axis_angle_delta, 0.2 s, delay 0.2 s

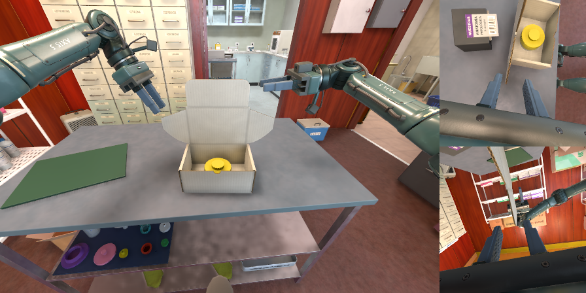R 590 -131 294, 2 99 -13, -100 2 -1, 36. L 581 185 234, -2 -46 -89, -100 4 0, 36. Base. Head 0 34. Camera 118 0 406, 82 0 -57, 0 -100 0

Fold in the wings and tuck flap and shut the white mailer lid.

right position: 0.2 0.1 0.1; rotation: 0.96 0.19 -0.20 1.9
left position: 0.8 -0.1 -0.3; rotation: -0.17 0.12 0.98 1.8
base: 0.0 0.0 0.0
